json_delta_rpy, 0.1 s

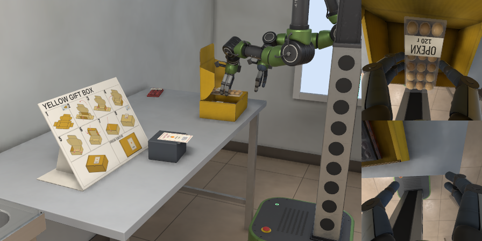R 290 -162 106, 14 0 -99, 0 -100 0, 93, tips 0 -56 145, 12 55 147, -12 55 146. L 409 5 114, 18 1 -98, 3 -100 0, 65, tips 0 42 145, 12 -40 147, -12 -40 147. Base. Camera -177 1975 632, 37 -88 -31, -92 -39 0

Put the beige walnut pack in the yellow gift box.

{"left": {"position": {"x": 1.9, "y": 0.7, "z": -11.1}, "grip": 0.40, "thumb": {"thumb_x": 0.0, "thumb_y": -1.1, "thumb_z": 0.5}, "middle": {"middle_x": 0.0, "middle_y": 0.5, "middle_z": -1.8}}}
